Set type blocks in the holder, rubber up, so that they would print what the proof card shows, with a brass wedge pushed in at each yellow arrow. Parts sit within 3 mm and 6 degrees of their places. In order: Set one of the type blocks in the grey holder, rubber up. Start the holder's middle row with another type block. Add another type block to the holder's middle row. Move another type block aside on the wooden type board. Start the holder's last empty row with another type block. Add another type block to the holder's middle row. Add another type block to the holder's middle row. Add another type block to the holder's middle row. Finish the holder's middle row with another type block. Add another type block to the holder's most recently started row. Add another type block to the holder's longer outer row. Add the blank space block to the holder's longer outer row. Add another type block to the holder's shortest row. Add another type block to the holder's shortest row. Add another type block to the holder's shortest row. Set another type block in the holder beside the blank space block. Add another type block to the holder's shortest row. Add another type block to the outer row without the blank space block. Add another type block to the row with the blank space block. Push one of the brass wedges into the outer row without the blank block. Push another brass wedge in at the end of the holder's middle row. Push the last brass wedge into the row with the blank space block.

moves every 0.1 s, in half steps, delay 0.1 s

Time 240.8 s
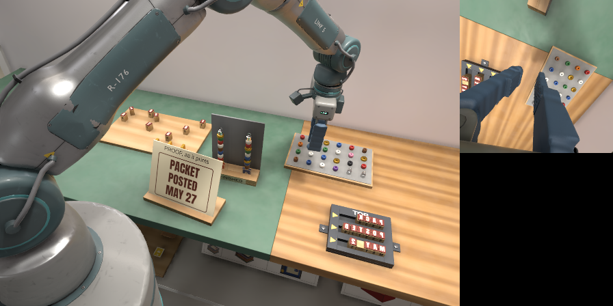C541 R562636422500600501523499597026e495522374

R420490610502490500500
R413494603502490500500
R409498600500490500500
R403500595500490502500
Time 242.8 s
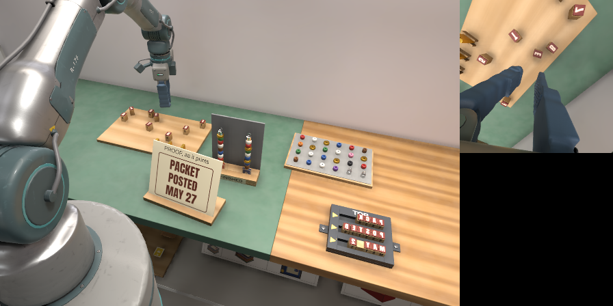C541 R450651496500600500492500600026e439538415

R484524497
R498512496
hold
hold
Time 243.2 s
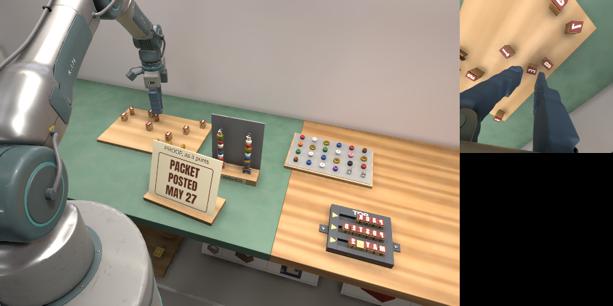C541 R443658496500600500492500600026e436541416

hold
R500498498
hold
R502498498
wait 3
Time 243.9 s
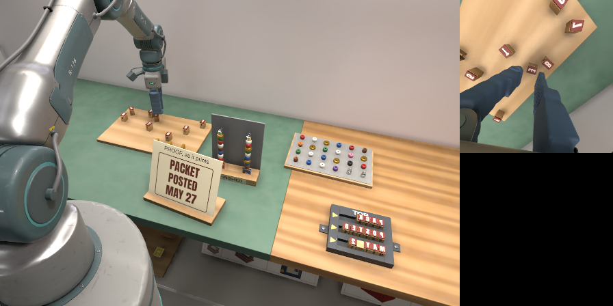C541 R443658496500600500492500600026e437541416

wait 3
R500506498
R500514498
R500520498
R500522496
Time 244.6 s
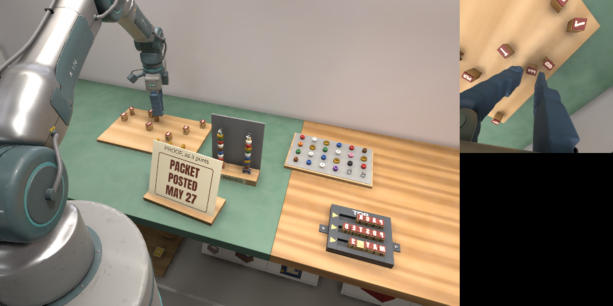C541 R443661496500600500492500600026e437542417

R501522494500500498500
R500520496
R498512498
R500508498
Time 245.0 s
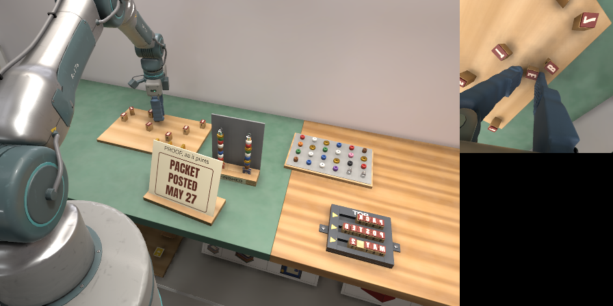C541 R443665496500600500491500600026e436545418

hold
hold
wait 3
R498498496500500500489
hold
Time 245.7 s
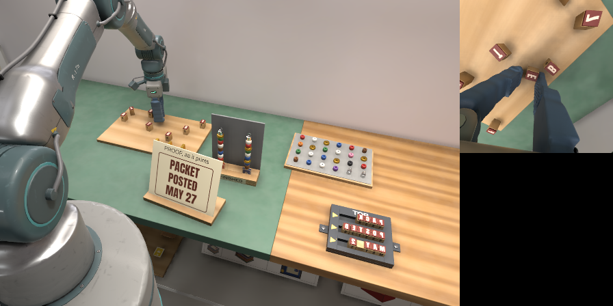C541 R443666496500600500492500600026e437546418

hold
hold
hold
hold
R500478498
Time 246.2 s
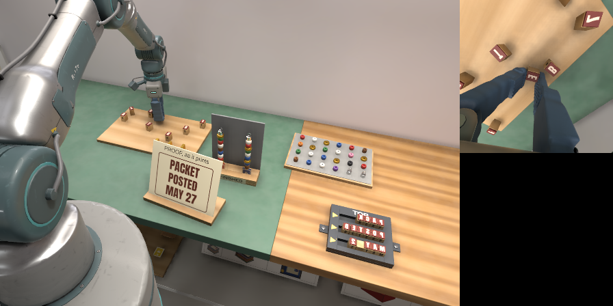C541 R443667496500600500492500600019e436546418

R500460498
R504442498500498500500
R512438495500496500500
R539434490500488500500
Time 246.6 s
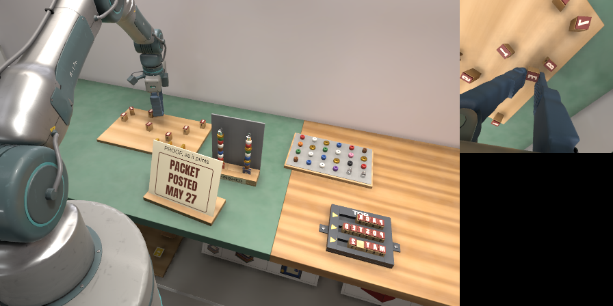C541 R443660496500600500491500600019e437542417

R568436483502480500500
R596438476502472502500
R609440468502466502500
R614446461502460500500
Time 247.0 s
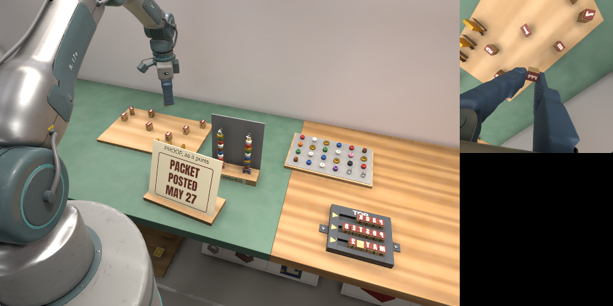C541 R456647493500600501478499598019e443532412

R614452455502454501500
R614458450502450501500
R613460447502446501500
R611464441503444499500
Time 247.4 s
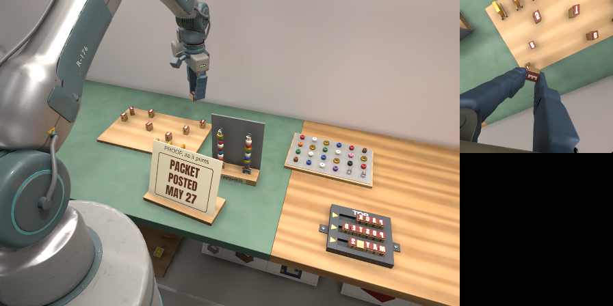C541 R481637484498600503448497585019e456525404

R610468438503440500500
R608472434501438501500
R605476429500436503500
R603480424501436502500
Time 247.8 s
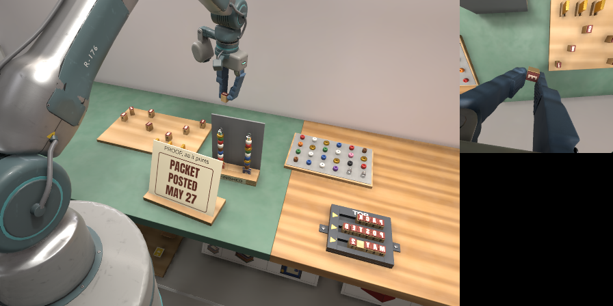C541 R504631472496600503417495556019e468520396

R603484420501434502500
R599488416501432502500
R596492413500432502500
R594496409500434502500
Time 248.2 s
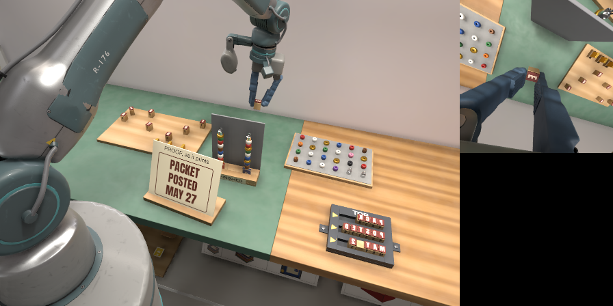C541 R526628455492600501401492512019e479519387

R591502407498434502500
R587508402498436502500
R585512400498436501500
R579516397500438500500
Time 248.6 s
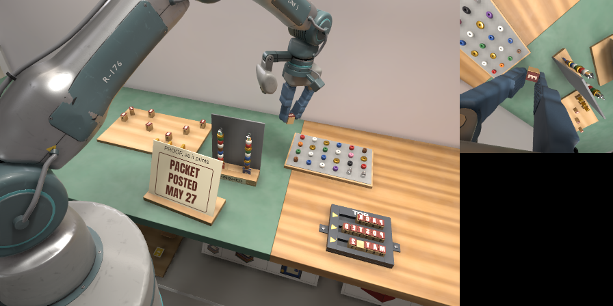C541 R546629436490599497407490465019e490521380

R576522395498442499500
R571530394497446501500
R568536393497448500500
R562544393497450500500
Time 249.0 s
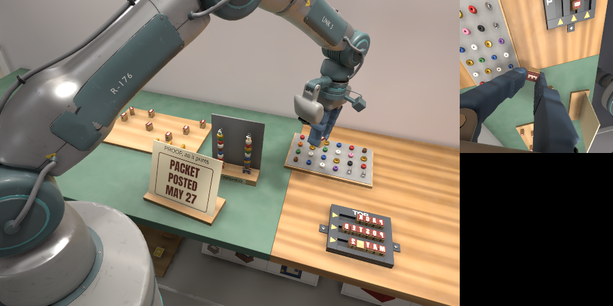C541 R563634414491599492430488430019e499524371

R557550393497454500500
R548558397497462499500
R540562405499468498500
R528564426499474498500
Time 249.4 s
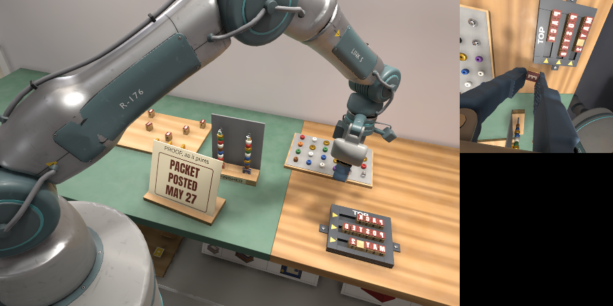C541 R575645393493599488456486411019e508530363

R518558449499482498500
R507544474
R501528489
R497512499
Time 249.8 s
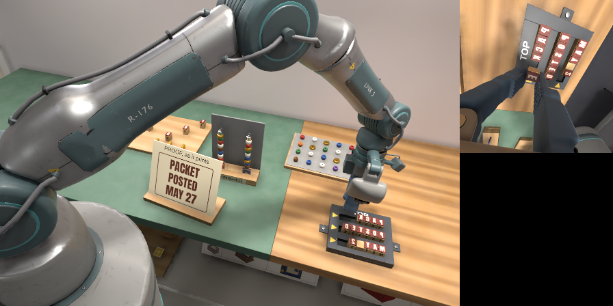C541 R580657381495599487469486406019e513536359

R496502499500498500500
hold
R497498499500500500500
hold
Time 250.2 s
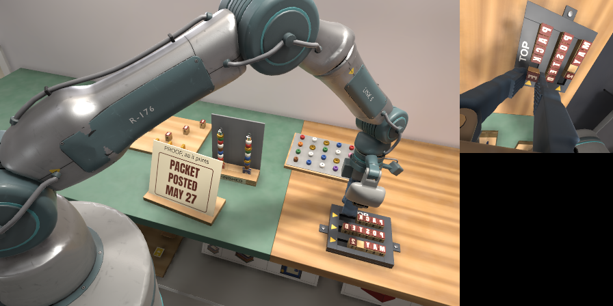C541 R580659381495599487470486406019e514537359

hold
hold
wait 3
R495494497
hold
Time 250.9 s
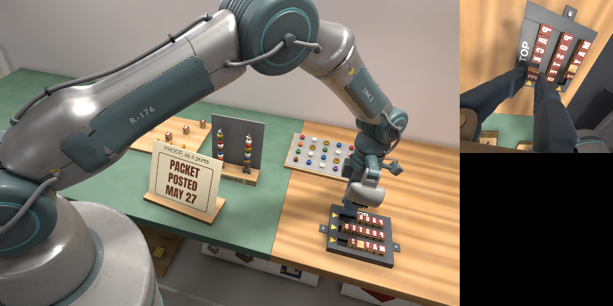C541 R580659381495599487469486406019e514537359

hold
hold
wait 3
R500508494498500501500
R503518491496500501500
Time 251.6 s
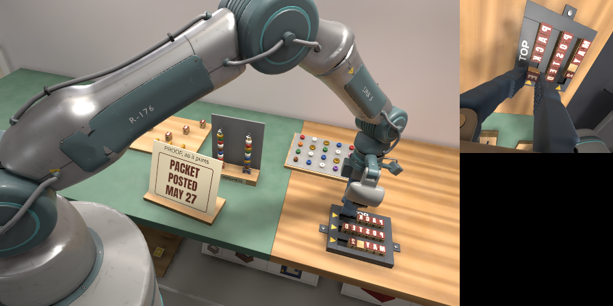C541 R580659381495599487469486406019e513536359

R503522491
R501516496
R497510499
R497506499
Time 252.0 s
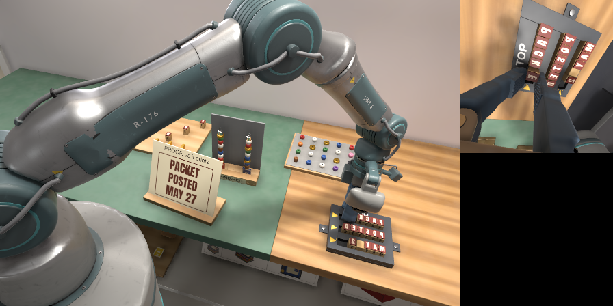C541 R580664380495599485469484406019e515540360

R498504501
R498502501502500499500
R500502500508500498500
R501502496515500495500
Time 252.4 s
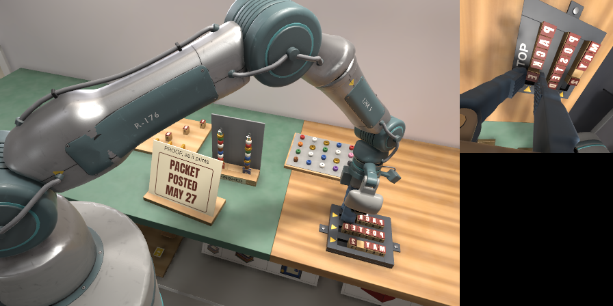C541 R580665380495599486469485406019e516541360

R501502496517500494500
R501500496515502495500
R503498495510502497500
R503498495506500498500
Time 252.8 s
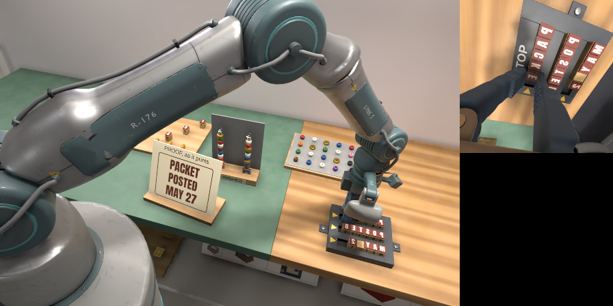C541 R581666380498600497468496405019e516538356

R501498496
hold
hold
R499498498499500498510
R497496499499500498507
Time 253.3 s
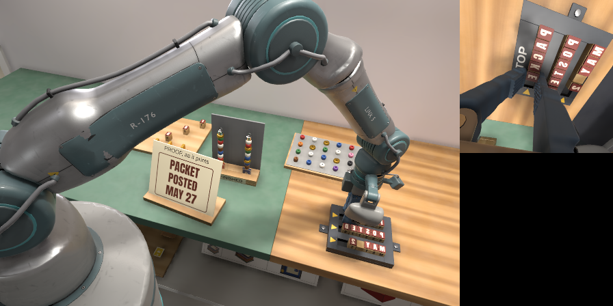C541 R581666380499600498469498405019e516538355

R497496497
hold
R497498497
hold
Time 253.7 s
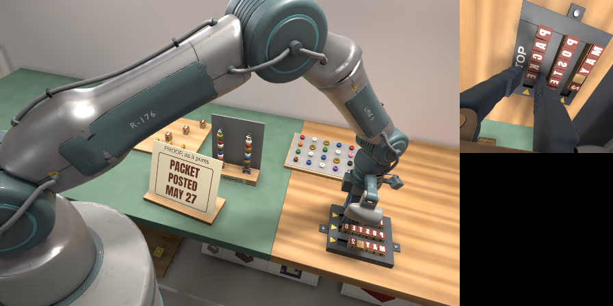C541 R581666379499600498469498405026e516537355

hold
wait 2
R499480496
R497460499
R494444513
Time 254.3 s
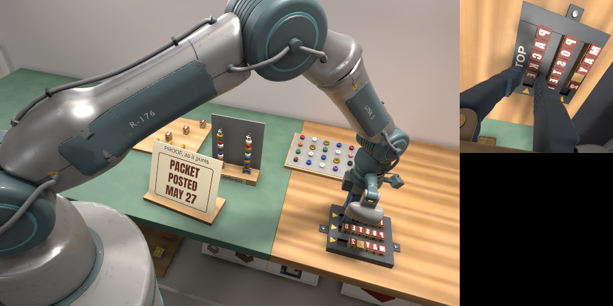C541 R581664379500600498469498405026e515537355

R489438531
R481434559500502500500
R471430585
R460432602500504500500
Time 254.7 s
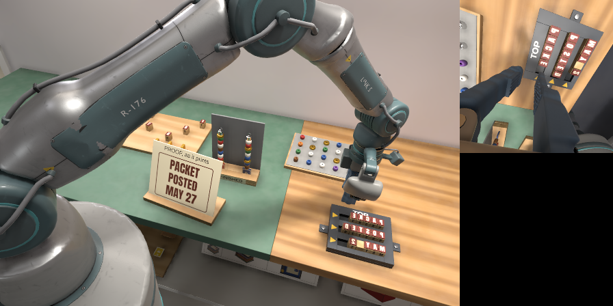C541 R579652388500600498468498405026e511530357

R454438608
R447446609503504501500
R441452608503504501500
R434456605501504502500
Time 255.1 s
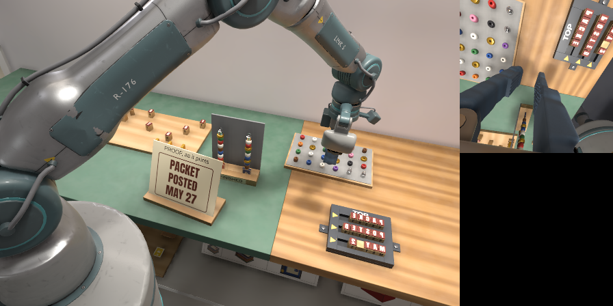C541 R569640411500600498465498406026e502525367

R428460604500504500500
R421468603502504499500
R416472599503504501500
R410478594503506501500
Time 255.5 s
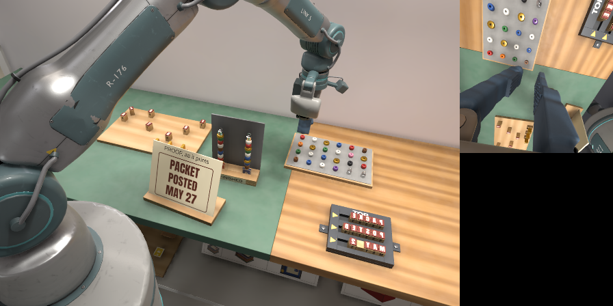C541 R554632433500600498462498407026e493522377

R405482590503506501500
R399486586500506500500
R394492581500506500500
R389498576
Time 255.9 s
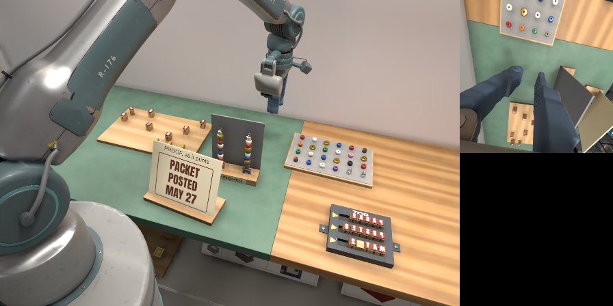C541 R534629453500600498458499409026e482521386

R386502568503504501500
R383504561503506501500
R380508555503506501500
R376514548501506502500
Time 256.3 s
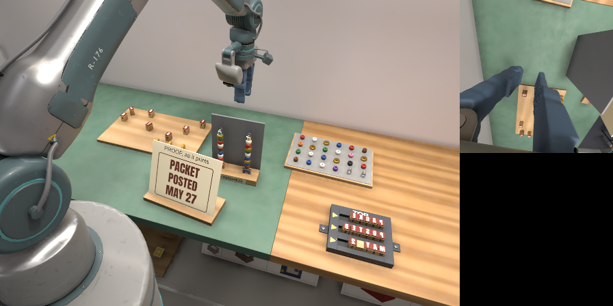C541 R510631467500600499455499411026e471520394

R375518541501504502500
R374522536500504500500
R373524529500504500500
R371528522503504501500
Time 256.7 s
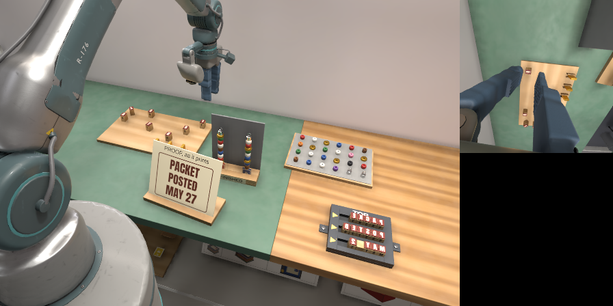C541 R488634475500600499452499412026e458520400

R371530514503504501500
R371534508501504502500
R373540503500504500500
R378544497500504500500
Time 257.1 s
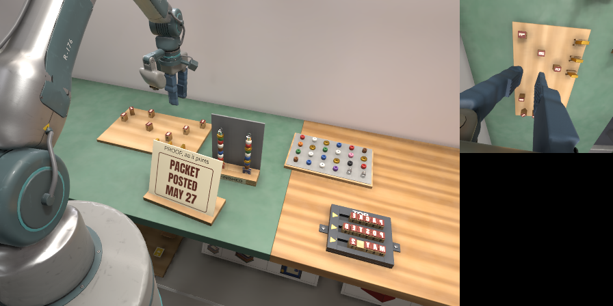C541 R458643480500600500449500414026e445521404

R385548491
R407548489501502502500
R433548489
R464538491
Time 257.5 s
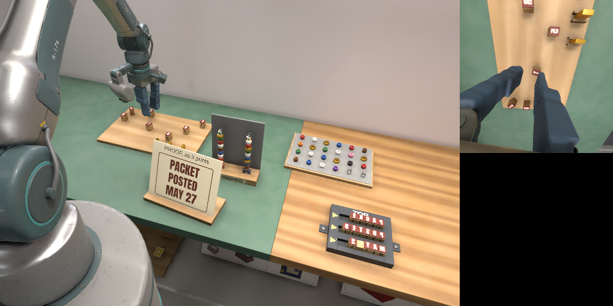C541 R436653478501600500447500415026e433524408

R487526494
R498512497
hold
hold
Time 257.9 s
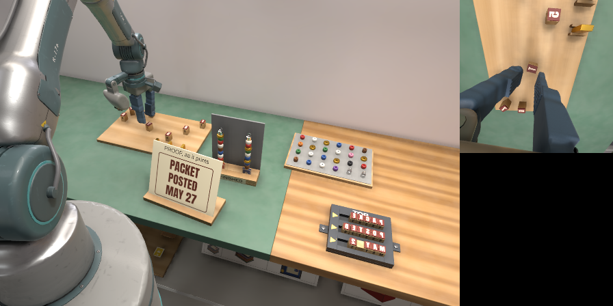C541 R433659478500600500447500415026e431527410

hold
hold
R502498499
R503498498
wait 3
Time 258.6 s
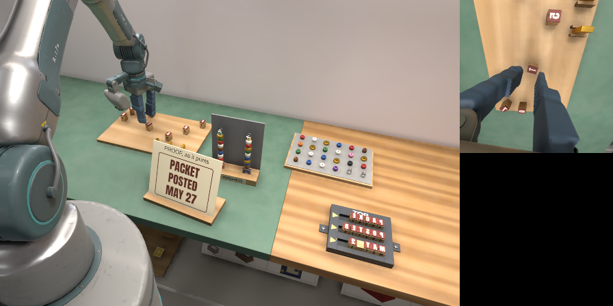C541 R433659478500600500447500415026e431527410

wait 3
R501506497
R500514496
R501520497
R500522500
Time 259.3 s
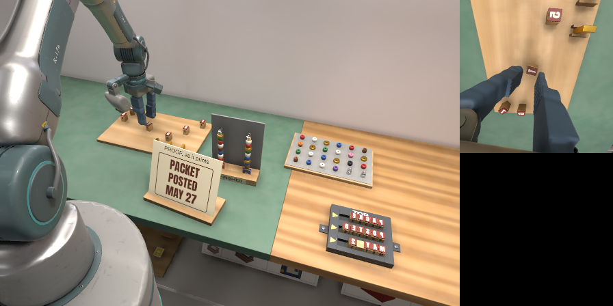C541 R433660478500600500447500415026e431528410

R502522499
R502520499
R502512499
R499508498
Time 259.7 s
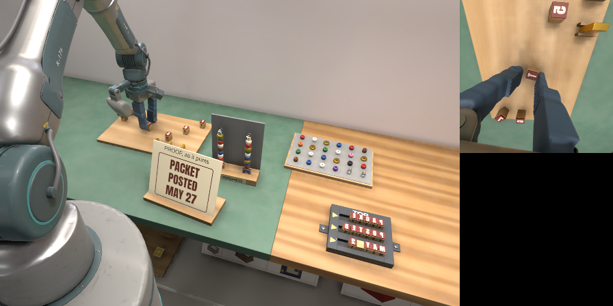C541 R433666478500600500447500415026e431531412

hold
hold
hold
R501498497500500500489
hold
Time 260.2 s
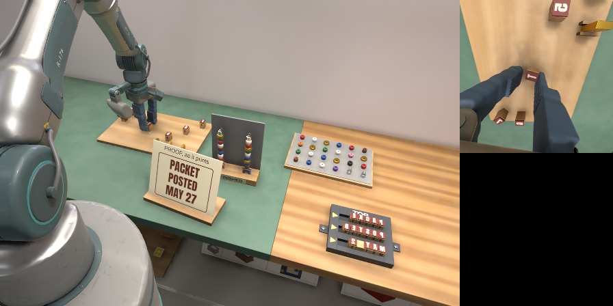C541 R433666478500600500447500415026e431532413

hold
R500496500
hold
hold
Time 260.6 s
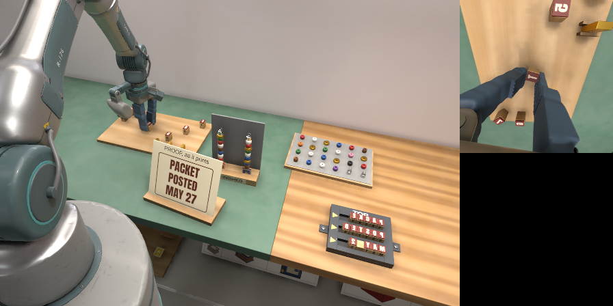C541 R433666478500600500447500415019e431532413

hold
R501480497
R501460497
R503442498
R513438499
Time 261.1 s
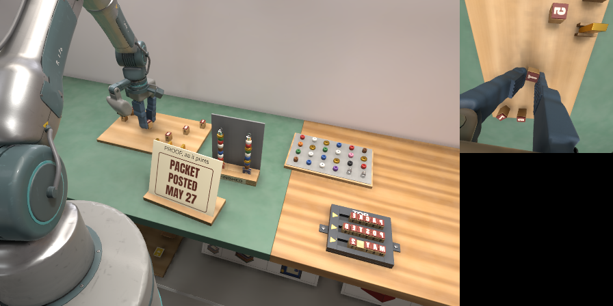C541 R433663478500600500447500415019e431530411

R543438504500498500500
R574440506
R602442506498498501500
R616442503498498501500
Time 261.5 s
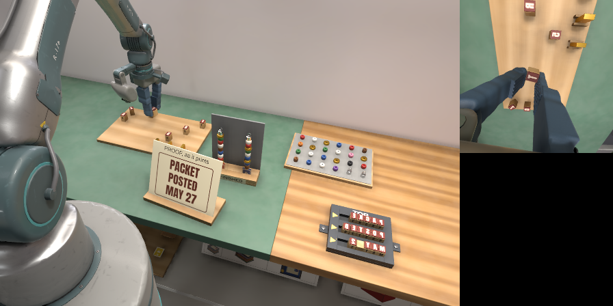C541 R441651479500600500448500414019e436523407

R623448496498496501500
R627452490498496501500
R626458482497496499500
R625460477497496499500
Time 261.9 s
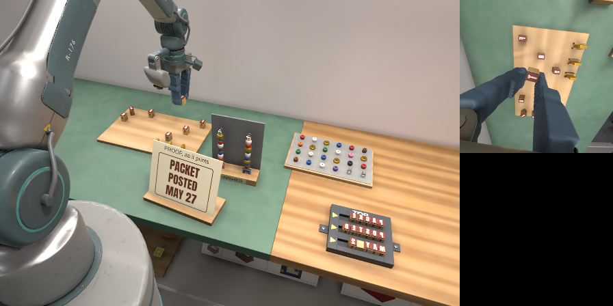C541 R467640479498600499450498413019e449521403

R623464470497496499500
R623466462498494501500
R621472455497494499500
R621474450497494499500
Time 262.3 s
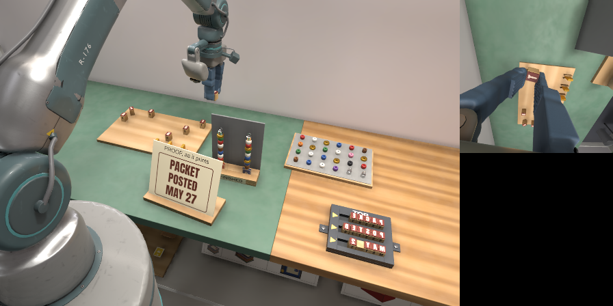C541 R493633473497600497453496412019e462521399

R617480443497496499500
R613484435496496502500
R610488429496494500500
R607492422497494499500
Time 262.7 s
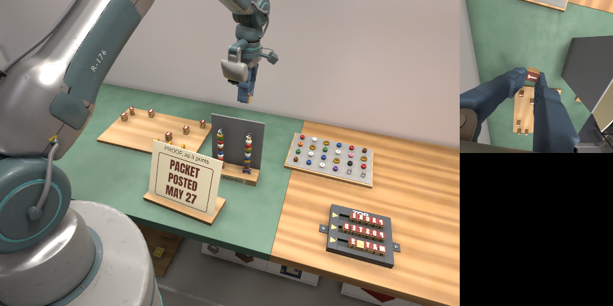C541 R516629463497600495456494410019e474522393

R602496415497494499500
R597502408
R591508404496496500500
R587514399496494500500
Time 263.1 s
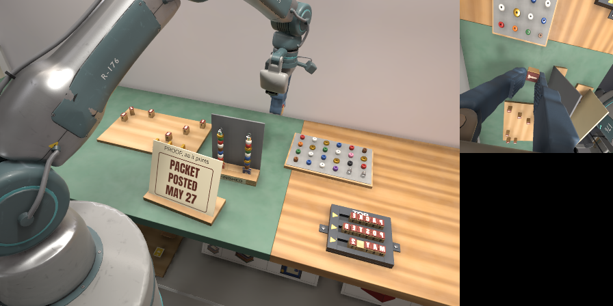C541 R541628444496600493460492409019e486523385

R579520395496494500500
R573524393498496501500
R566530390497496499500
R562536388497496499500
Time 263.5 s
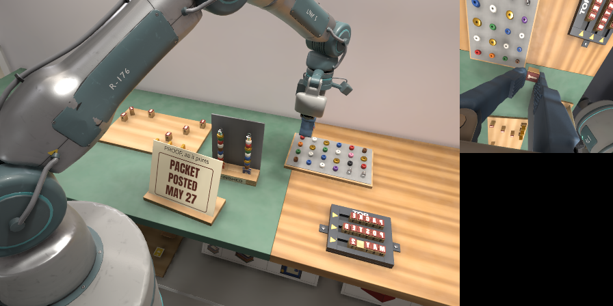C541 R556632426496599490464489407019e495524376

R555542385497496499500
R550548386497496499500
R539556390497496499500
R532562398
